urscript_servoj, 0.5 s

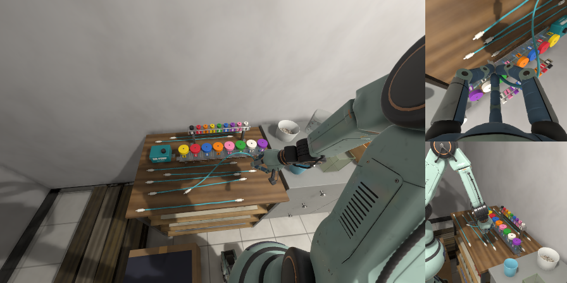R joints 24 15 138 78 34 -133, 379 -31 969, 38 40 -83, 67 50 54, 5, tips 0 -13 147, 9 3 143, -9 3 143. Torso joints 303. Base. Head -6 50. Camera 46 202 1552, 64 -7 -77, -11 -99 0
servoj([0.4169, 0.2692, 2.4139, 1.3598, 0.6000, -2.3271])
rq_move(246)
set_thumb([0.000, -0.013, 0.147])
set_index([0.009, 0.003, 0.143])
set_middle([-0.009, 0.003, 0.143])
set_torso([0.303])
set_base([0.000, 0.000, 0.0000])
set_head([-0.1052, 0.8718])

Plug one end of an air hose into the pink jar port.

servoj([0.1709, 0.3857, 2.2165, 1.7101, 0.4674, -2.3707])
rq_move(255)
set_thumb([0.000, -0.007, 0.144])
set_index([-0.009, -0.002, 0.132])
set_middle([0.009, -0.002, 0.131])
